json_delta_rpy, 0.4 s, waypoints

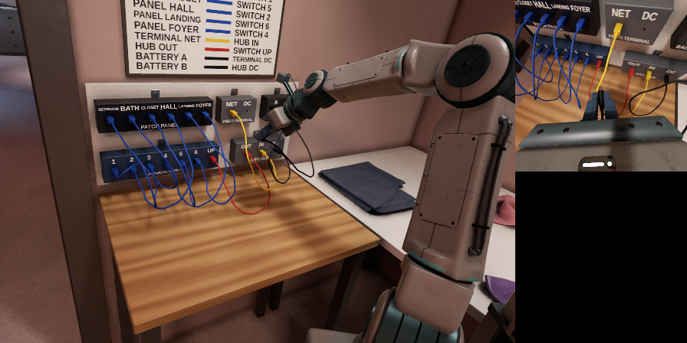R 320 -524 237, 57 -37 -73, -56 -83 -1, 11. Base. Camera 303 333 555, 2 -89 -45, -99 -8 11

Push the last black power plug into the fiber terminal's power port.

{"arm": {"position": {"x": 13.2, "y": -88.1, "z": 37.9}, "rotation": {"roll": -1.0, "pitch": -1.3, "yaw": -15.4}, "grip": 0.00}, "base": {"forward": 0.1, "left": -0.1, "turn_left": 0.0}}
